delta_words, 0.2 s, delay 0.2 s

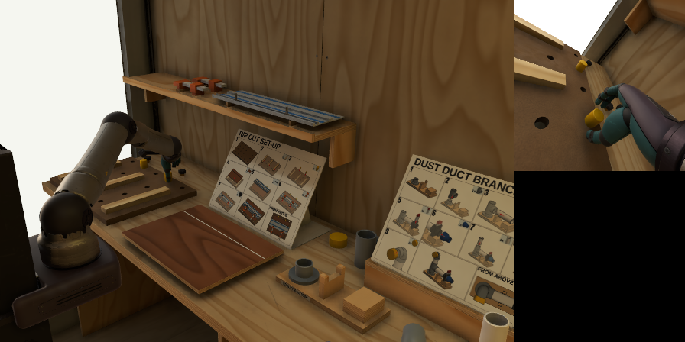R -355 758 1875, -6 96 28, -19 -29 94, 55, tips 15 10 124, 24 79 126, 7 79 125, -10 40 66, -21 39 60. Base. Camera 811, 0 37 93, 100 1 0

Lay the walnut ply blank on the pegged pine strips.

R right 8 up 48 near 37 tipnear 1 cw 7 tipleft 2 open 41t500479499i499523499m500527500r500500499l500500500 B500500500
